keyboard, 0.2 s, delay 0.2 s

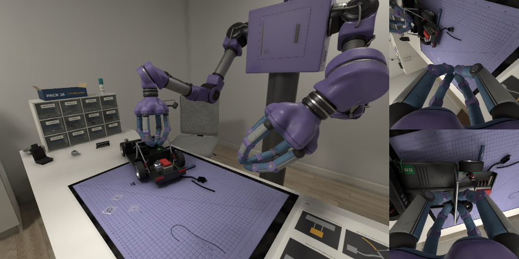R -174 269 690, 2 98 -19, -18 -19 -97, 25, tips 0 -22 179, 24 0 180, 0 22 179, -22 0 179. L 130 219 414, -62 74 25, 76 47 45, 8, tips 0 14 179, 13 0 179, 0 -14 178, -13 0 179. Camera 390, -1 31 95, 100 3 0

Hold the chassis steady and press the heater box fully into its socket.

R> r3 z3
